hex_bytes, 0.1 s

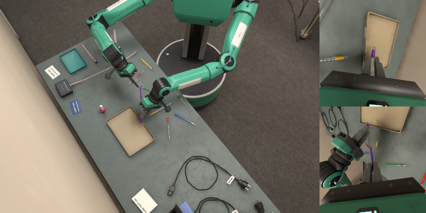R -110 1307 760, 57 72 -40, -60 69 40, 6. L -84 1394 624, -45 82 -36, -71 -57 -41, 10. Camera 1472, 0 90 44, 100 0 0

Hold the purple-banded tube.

85080185E800800800FFF800800800800800800ED7
